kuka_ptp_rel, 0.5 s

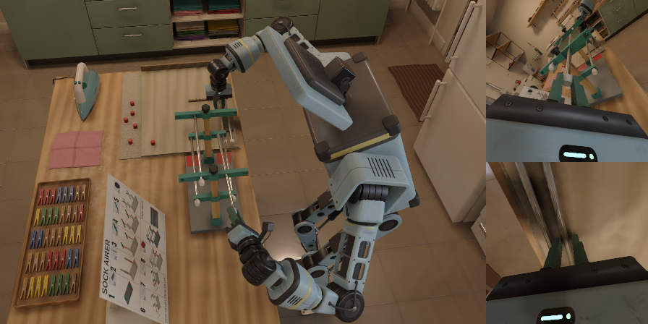R joints 118 80 -112 101 -93 71 -70, 426 -491 25, 0 1 -100, 100 3 0, 21. L joints 40 43 8 116 -62 73 -102, 445 235 271, 22 -97 -11, -58 -3 -82, 17. Torso joints 418. Base. Camera 532 995 1384, -9 -65 -76, -99 12 2

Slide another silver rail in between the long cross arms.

L: PTP_REL {A1 4.59, A2 -3.39, A3 -11.35, A4 7.07, A5 -11.60, A6 -9.43, A7 8.94}
L: GRIP(0.0)
